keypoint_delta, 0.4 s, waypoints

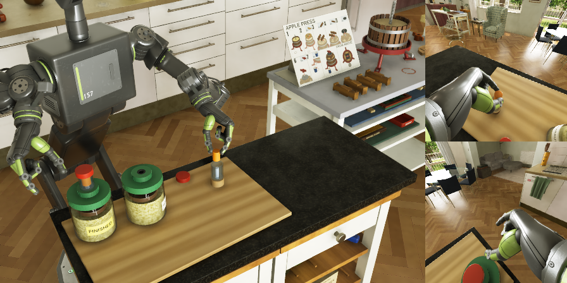R -384 655 835, 56 77 -31, -49 0 -87, 46, tips 15 5 124, 15 88 125, 7 43 74, -10 40 66, -22 39 60. L -1 756 1088, -13 76 -63, -98 0 21, 8, tips 15 -31 124, 16 -62 125, 7 -45 63, -10 -42 56, -22 -42 51. Base. Camera 888, -1 56 83, 100 2 0

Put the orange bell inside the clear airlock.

R499501499498499496503499504t500500500m500500500r500500500l500500500 L502505501507501498492501501t501490497i501510497m500500500r500500500l500500500 B500500500
